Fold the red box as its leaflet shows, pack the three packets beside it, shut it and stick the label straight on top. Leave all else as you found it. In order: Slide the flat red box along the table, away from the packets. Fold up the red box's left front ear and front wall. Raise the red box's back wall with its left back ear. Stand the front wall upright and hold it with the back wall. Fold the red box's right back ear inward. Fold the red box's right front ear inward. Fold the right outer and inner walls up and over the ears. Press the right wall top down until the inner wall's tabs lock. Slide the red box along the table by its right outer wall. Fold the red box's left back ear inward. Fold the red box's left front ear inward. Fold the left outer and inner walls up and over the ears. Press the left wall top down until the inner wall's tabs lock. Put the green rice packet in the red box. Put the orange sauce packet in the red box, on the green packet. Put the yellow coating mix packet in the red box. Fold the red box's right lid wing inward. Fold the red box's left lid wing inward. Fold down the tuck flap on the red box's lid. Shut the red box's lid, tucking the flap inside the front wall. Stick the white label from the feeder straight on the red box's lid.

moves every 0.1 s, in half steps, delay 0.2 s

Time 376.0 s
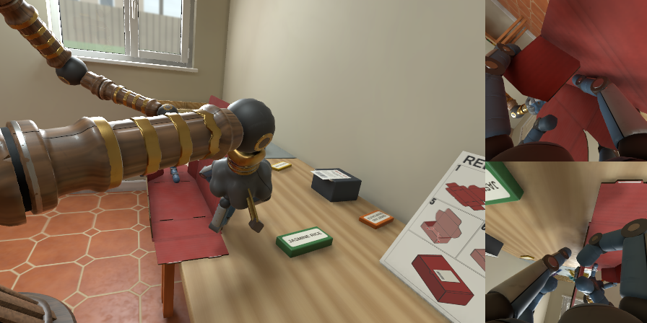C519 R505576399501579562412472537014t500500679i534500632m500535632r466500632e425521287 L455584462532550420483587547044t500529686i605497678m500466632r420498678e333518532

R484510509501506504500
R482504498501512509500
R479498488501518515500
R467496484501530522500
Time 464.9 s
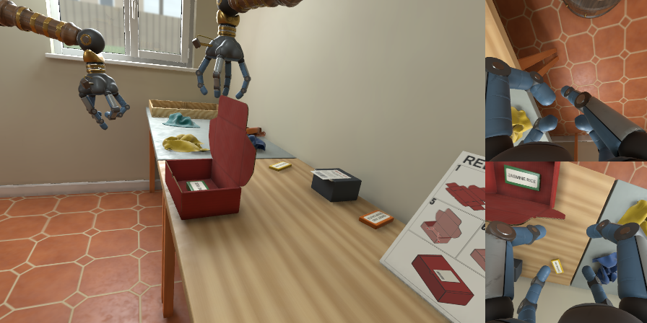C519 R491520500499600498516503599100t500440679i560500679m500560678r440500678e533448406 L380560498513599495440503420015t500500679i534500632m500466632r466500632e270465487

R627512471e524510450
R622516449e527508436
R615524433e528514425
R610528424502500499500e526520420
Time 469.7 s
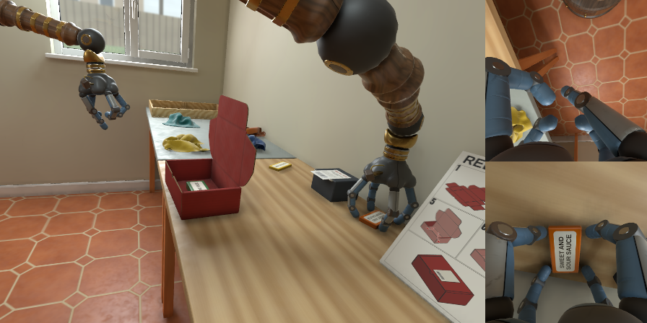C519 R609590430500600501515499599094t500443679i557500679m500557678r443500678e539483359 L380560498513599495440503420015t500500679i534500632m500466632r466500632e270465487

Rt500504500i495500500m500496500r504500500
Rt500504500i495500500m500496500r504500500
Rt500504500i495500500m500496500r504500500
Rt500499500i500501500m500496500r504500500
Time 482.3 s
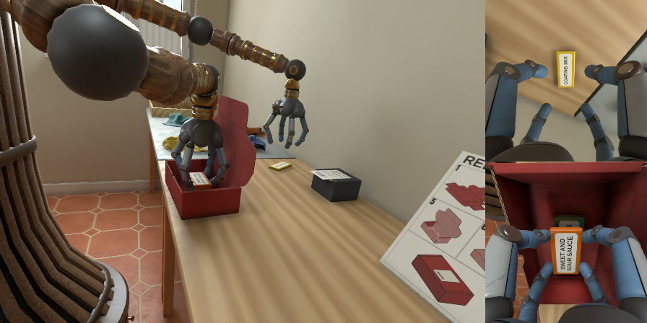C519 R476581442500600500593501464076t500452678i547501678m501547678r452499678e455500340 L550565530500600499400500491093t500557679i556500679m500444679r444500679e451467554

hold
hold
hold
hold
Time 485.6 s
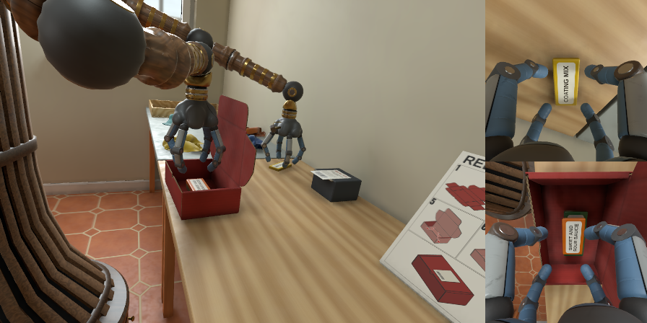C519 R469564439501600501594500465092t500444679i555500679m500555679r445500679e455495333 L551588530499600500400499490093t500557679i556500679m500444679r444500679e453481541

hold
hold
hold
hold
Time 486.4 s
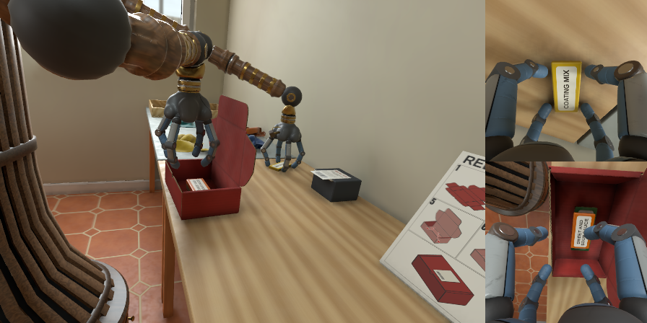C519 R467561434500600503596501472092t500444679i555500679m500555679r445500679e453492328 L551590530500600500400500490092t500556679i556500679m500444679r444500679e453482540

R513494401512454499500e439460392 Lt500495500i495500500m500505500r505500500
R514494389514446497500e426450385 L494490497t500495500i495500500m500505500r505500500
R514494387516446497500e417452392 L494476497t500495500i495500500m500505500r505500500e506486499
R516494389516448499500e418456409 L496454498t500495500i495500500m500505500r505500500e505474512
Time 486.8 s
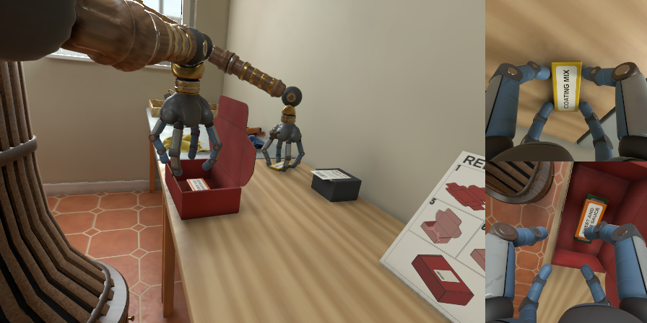C519 R470560417500599510600501499092t500444679i555500679m500555679r445500679e440485306 L551590530500600500400500490081t500550679i551500679m500450679r450500679e453481541

R515492391514448499500 L496430502t500495500i495500500m500505500r505500500e502464524
R515492395512448499500 L496416502t500495500i495500500m500505500r505500500e502458526
R515494399512450497500 L498414502t500495500i495500500m500505500r505500500e500456522
R515494401512450497500 L498420500t500495500i495500500m500505500r505500500e503462514
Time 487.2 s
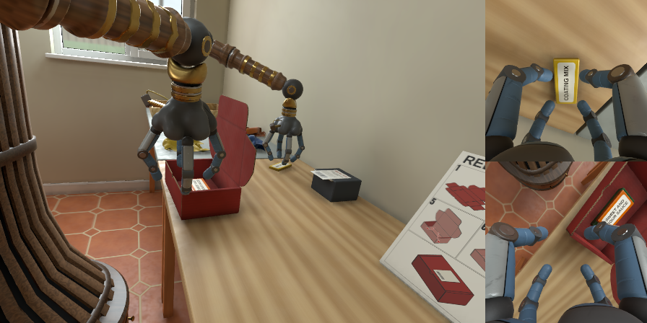C519 R473559390493597522590496543092t500444679i555500679m500555679r445500679e422475288 L550576530500600501400501490067t500543679i544500679m500456679r456500679e452472549

R515494397512450499500 L498448500t500495500i495500500m500505500r505500500e504478502
R515494397514450499500 L498480500t500495500i495500500m500505500r505500500
R510496429510464499500 Lt500495500i495500500m500505500r505500500
R504498474 Lt500495500i495500500m500505500r505500500
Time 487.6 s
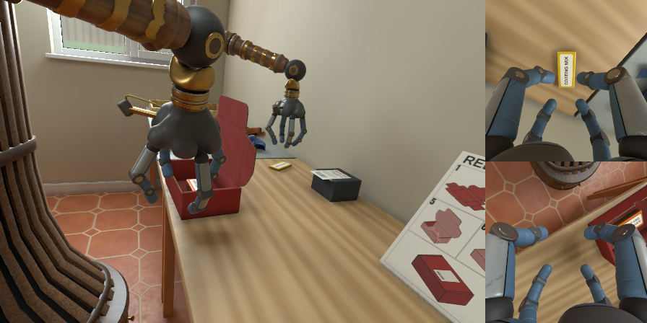C519 R476558370486595528571490570092t500444679i555500679m500555679r445500679e409470280 L550565529500600501400500490057t500537679i539500679m500461679r461500679e452466553

R498498500 Lt500495500i495500500m500505500r505500500
Lt500495500i495500500m500505500r505500500
Lt500495500i495500500m500505500r505500500
L496498502t500495500i495500500m500505500r505500500
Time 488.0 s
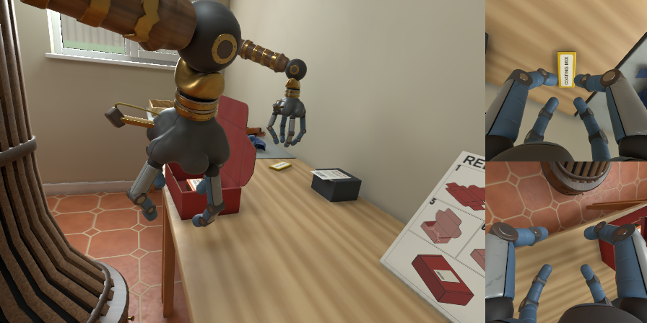C519 R477558364483594529563487577092t500444679i555500679m500555679r445500679e408470279 L551565529500600500400500490045t500531679i533500679m500467679r467500679e452466553

Lt500495500i495500500m500505500r505500500
R498500504 L496498500t500495500i495500500m500505500r505500500
Lt500495500i495500500m500505500r506500500
Lt500495500i495500500m500506500r506500500
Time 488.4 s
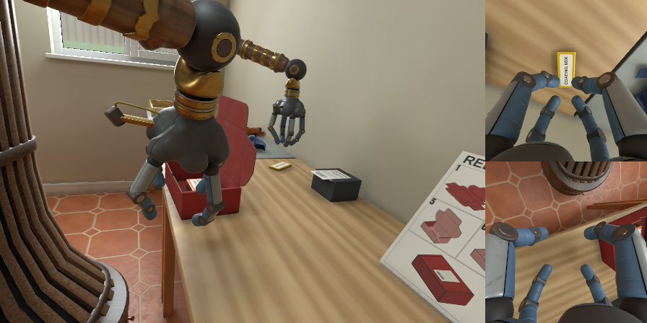C519 R477558364484594529563487577092t500444679i555500679m500555679r445500679e408470280 L550565529500600500400500490033t500525679i528500679m500472679r473500679e452466553

Lt500495500i495500500m500506500r506500500
Lt500495500i495500500m500506500r506500500
Lt500495500i494500500m500506500r506500500
Lt500495500i494500500m500506500r506500500
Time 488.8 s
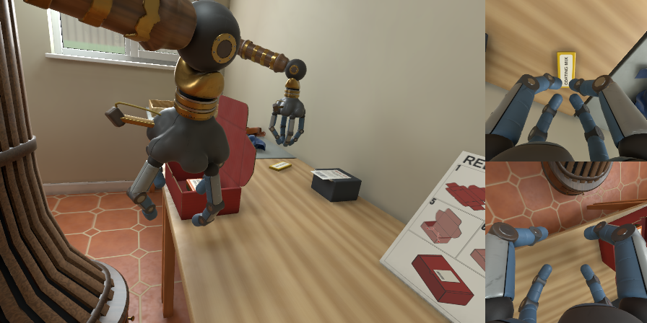C519 R477558364484594529563487577092t500444679i555500679m500555679r445500679e408470280 L550565529500600500400500490021t500519679i522500679m500479679r479500679e452466553

Lt500495500i494500500m500506500r506500500
Lt500495499i494500499m500506499r507500499
Lt500495500i494500499m500507499r507500499
Lt500495500i494500499m500506499r507500499
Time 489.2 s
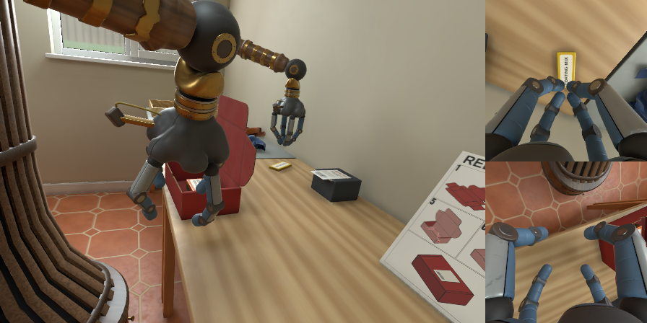C519 R477558364484594529563487577092t500444679i555500679m500555679r445500679e408470280 L550565529500600500400500490009t500513679i516500679m500485680r485500680e452466553

Lt500503500i501500500m500498500r498500499
Lt500509499i507500499m500492499r492500498
Lt500508497i512500499m500486499r487500498
Lt500518500i517500500m500482500r482500500
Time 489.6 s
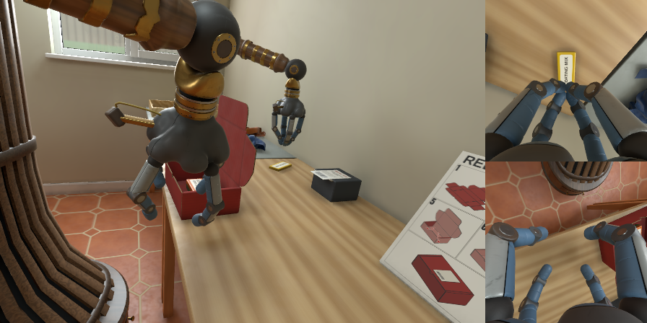C519 R477558364484594529563487577092t500444679i555500679m500555679r445500679e408470280 L550565529500600500400500490008t500514679i515500679m500486679r486500679e452466553

Lt500519501i519500501m500481501r480500501
Lt500522501i520500500m500481500r480500500
Lt500519500i520500500m500481500r480500500
Lt500518500i519500500m500480500r481500500
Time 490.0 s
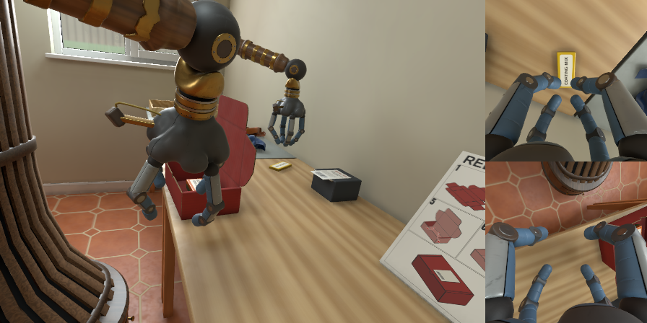C519 R477558364484594529563487577092t500444679i555500679m500555679r445500679e408470280 L550565529500600500400500490044t500532679i531500679m500469679r468500679e452466553

Lt500515500i517500500m500483500r483500500
Lt500510500i511500500r489500500
hold
hold
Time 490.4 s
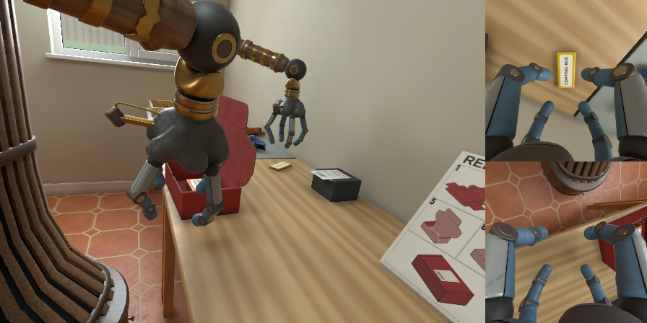C519 R477558364484594529563487577092t500444679i555500679m500555679r445500679e408470280 L550565529500600500400500490087t500554679i553500679m500447679r447500679e452466553

hold
hold
L496502502
L498528502
L500558504498502500500
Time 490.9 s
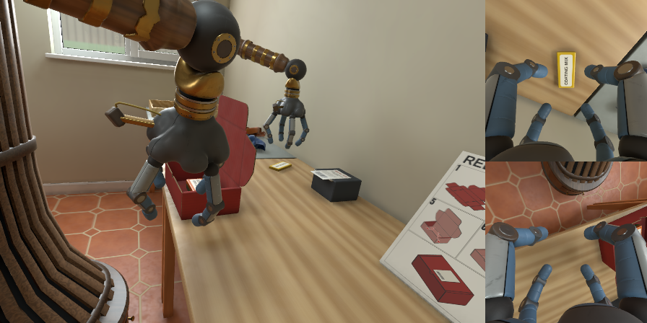C519 R477558364484594529563487577092t500444679i555500679m500555679r445500679e408470280 L550566529500600500400500490093t500557679i557500679m500444679r443500679e452467553

L500572504
R498498502 L498572502
L498564502e508536453
L498556500e510528451
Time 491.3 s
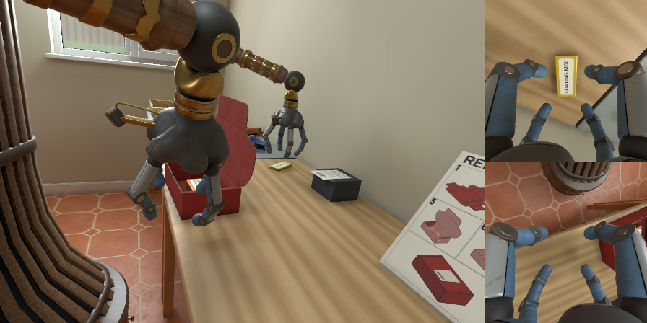C519 R477558364484594529563487577092t500444679i555500679m500555679r445500679e408470280 L551582530499600499400499491093t500557679i557500679m500444679r443500679e453476546

L496540502e507526460
L496526502
L496512502
hold
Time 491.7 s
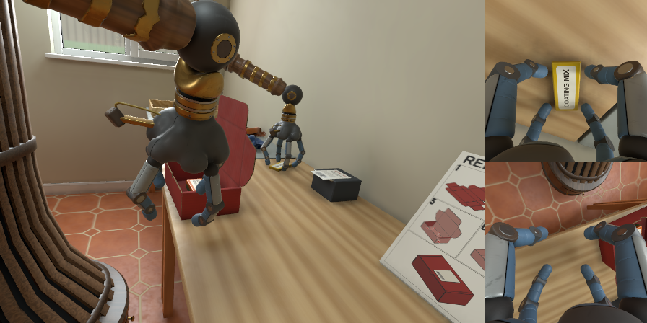C519 R477558364484594529563487577092t500444679i555500679m500555679r445500679e408470280 L551590530500600499400500491093t500557679i557500679m500444679r443500679e454481540

hold
hold
Lt500495500i495500500m500505500r504501500
hold
Lt500495500r504500500
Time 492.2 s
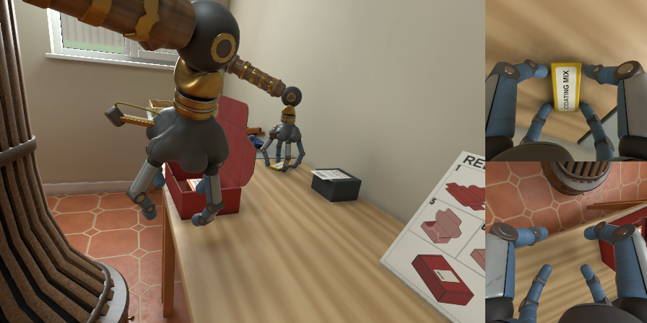C519 R477558364484594529563487577092t500444679i555500679m500555679r445500679e408470280 L551590530500600500400500491093t500556679i557500679m500444679r443500679e453481540

Lt500495500i495500500m500505500r504500500
Lt500495500i495500500m500504500r504500500
Lt500495500m500504500r504500500
Lt500495500i495500500m500504500r504500500
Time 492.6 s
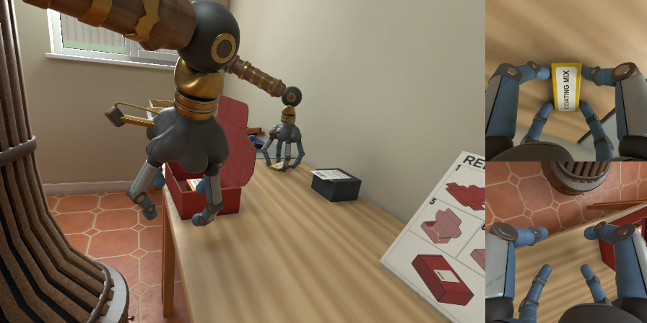C519 R477558364484594529563487577092t500444679i555500679m500555679r445500679e408470280 L551590530500600500400500491081t500550679i551500679m500449679r447500678e453481540

Lt500499500i499500500m500504500r504500500
Li501500500m500504500r504500500
Lt500501500m500499500r504500500
Lt500496499i495500499m500503499r503500499
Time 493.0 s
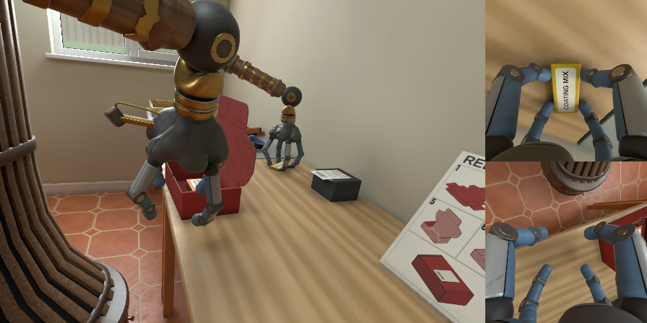C519 R477558364484594529563487577092t500444679i555500679m500555679r445500679e408470280 L551590530500600500400500491074t500547679i549500679m500453679r452500679e454481540

Lt500492498i489500498m500509498r508500498
Lt500489497i484500496m499514496r512500496
Li486501496r512499496
hold
Lt500492497i488503496m498510497r510497497
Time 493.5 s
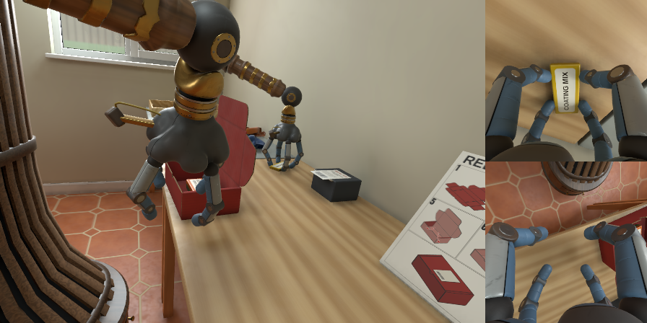C519 R477558364484594529563487577092t500444679i555500679m500555679r445500679e408470280 L551590530500600499400500491068t500544679i546498678m501456678r455502678e453481540

L498490502i488504496
L498474502r510496497
L498450502
L496424502
L496408502e501450530
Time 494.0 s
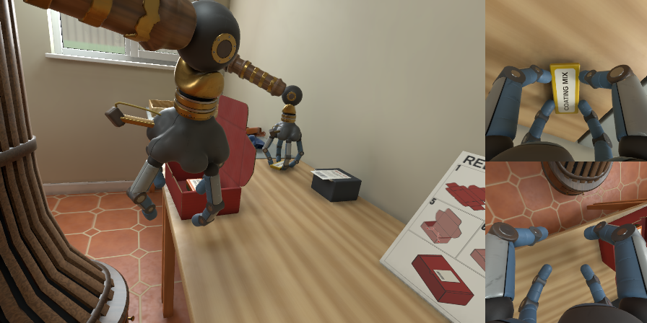C519 R477558364484594529563487577092t500444679i555500679m500555679r445500679e408470280 L551587530500600500400500491067t500543678i545498678m501456678r455502678e453478544

L496404502i488505496r510496497e504446524
L496422500
L496460500
Li488506496m496510496
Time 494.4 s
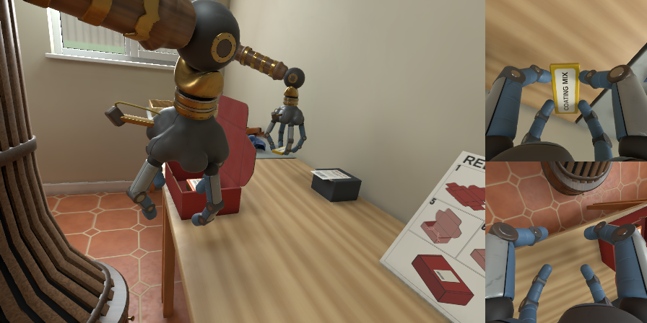C519 R477558364484594529563487577092t500444679i555500679m500555679r445500679e408470280 L551566530500600500400500491067t500543678i545498678m501456678r455501678e452467553

hold
hold
Li488506496m496510497r509495497
L494498503500498500500
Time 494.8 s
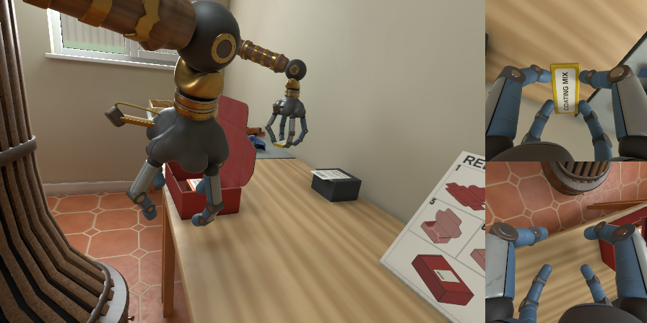C519 R477558364484594529563487577092t500444679i555500679m500555679r445500679e408470280 L551565530500600500400500491067t500543678i545498678m501456678r455501677e452467553

L465492507502494500500
L429488510500488500500
L408484514500486500500e444486586
L394482517498484500500i488507496m495510497r509495497e436480589
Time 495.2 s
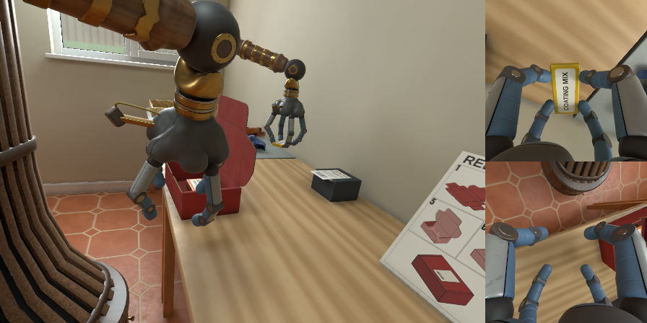C519 R477558364483594529563487577092t500444679i555500679m500555679r445500679e408470280 L546565530500600501401500488067t500543678i545498678m501456678r455501677e447466562

L382480516498482500500e428480588
L374480517498480502500e425484582
L370478517500478502500e417486577
L366480517500478502500e418486569
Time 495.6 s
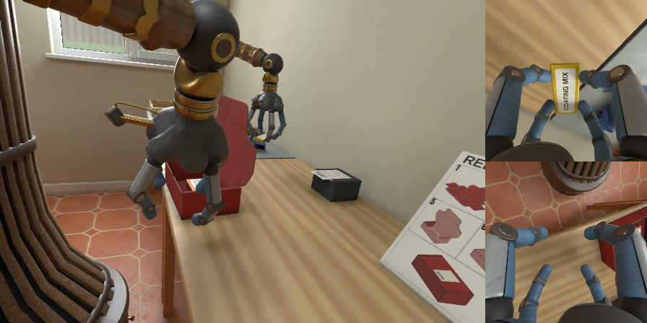C519 R477558364484594529563487577092t500444679i555500679m500555679r445500679e408470280 L522561533501600500403501475067t500543678i545499678m501456678r455501677e430460583

L368480517498478504500e412484565
L367480511498478504500e415488555
L367482501498478504500i488508496m494510497r510494497e420490545
L374486477496476520500e458496522
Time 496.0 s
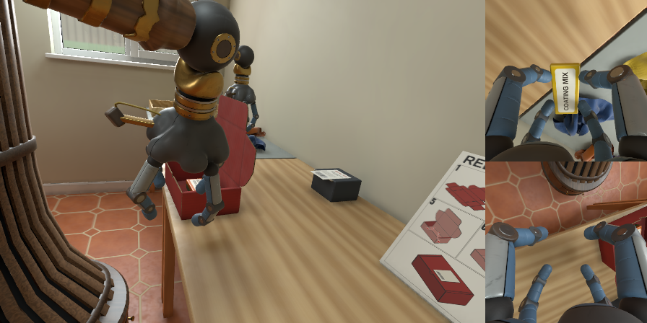C519 R477558364484594529563487577092t500444679i555500679m500555679r445500679e408469280 L493557537501600501409501459067t500543678i545499678m501456678r455501677e409456598

L384492454493476540500e502508498
L400498427494476550500e542516478
L414504408498478550500e566526461
L425508393506480545500e585528447
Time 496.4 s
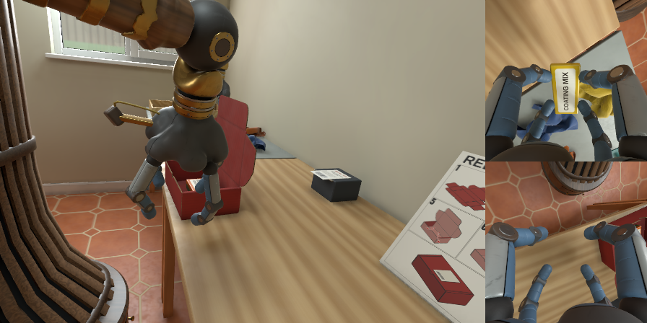C519 R477558364484594529563487577092t500444679i555500679m500555679r445500679e409470280 L466554530484599496419484443068t500543678i545499678m501456678r455501678e406457600

L432508386513482539500e596532432
L444508377520482526500e603528419
L459508370527482512500e609520405
L483508368528484498500e608516393
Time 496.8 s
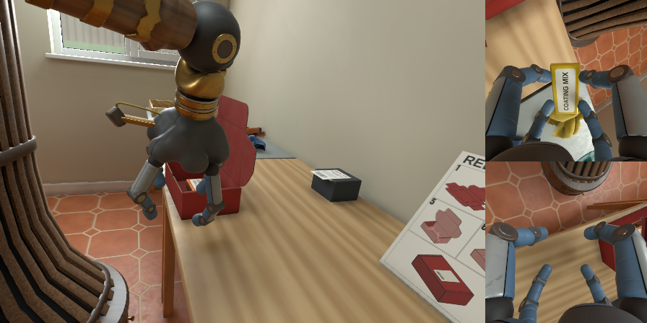C519 R477558364483594529563488577092t500444679i555500679m500555679r445500679e409470280 L450556507456590497437467430068t500543678i545499678m501456678r455501678e425463587

L507510370525484488500e600510384
L527510374518482475500m493510497r510493497e584502391
L543508379509482465500e564498405
L550506384500482458500e549498418
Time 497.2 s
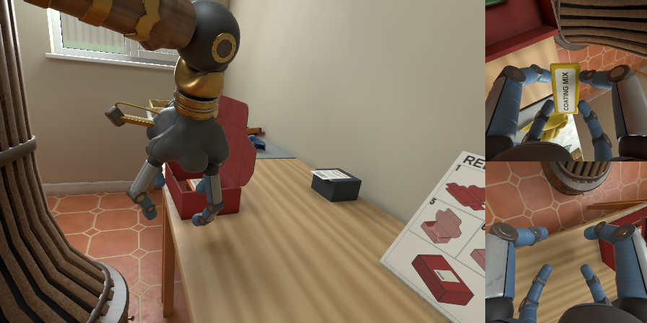C519 R477558364484594529563487577092t500444679i555500679m500555679r445500679e409469280 L448558478458590511446485417068t500543678i545499678m501456678r455501678e447464562

L552508386494480455500e538504427
L552508386488480457500e530512432
L552506388485480463500e524518436
L535504425488486475500e514514459
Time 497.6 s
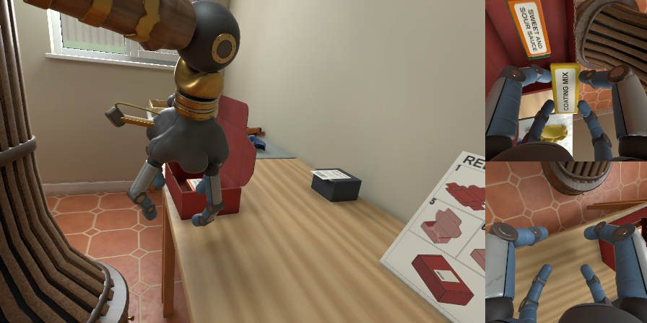C519 R477558364484594529563487577092t500444679i555500679m500555679r445500679e409470280 L460561451486599508457501410068t500543678i545499678m501456678r455500678e456465544

hold
L502498500
hold
L500498504
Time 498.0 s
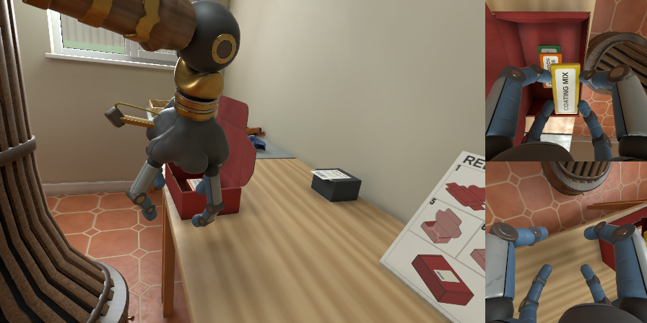C519 R477558364484594529563487577092t500444679i555500679m500555679r445500679e409470280 L467562438499600502465501406068t500543678i545499678m501456678r455500678e458467538

L500498502498500498500
L508506505
L525526516498500500500
L538542521
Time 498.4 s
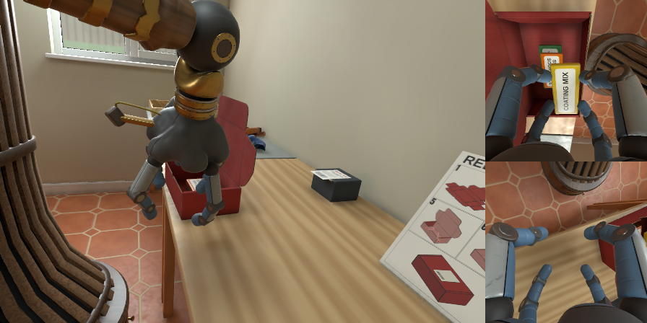C519 R477558364484594529563487577092t500444679i555500679m500555679r445500679e409470280 L467562438500600500465500406068t500543678i545499678m501456678r455500678e458467539

L532550519498502500500e494522503
L521550514e494524497
L509546507e495526494
L502540504e497522492
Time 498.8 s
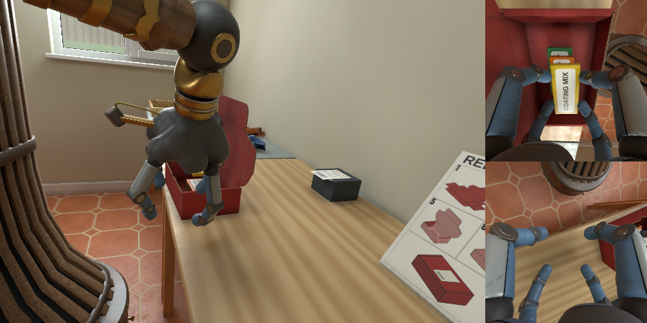C519 R477558364484594529563487577092t500444679i555500679m500555679r445500679e409470280 L475572442500600500464499407068t500543678i545499678m501456678r455500678e456472540

L500528502
L500516502
L498506502
hold
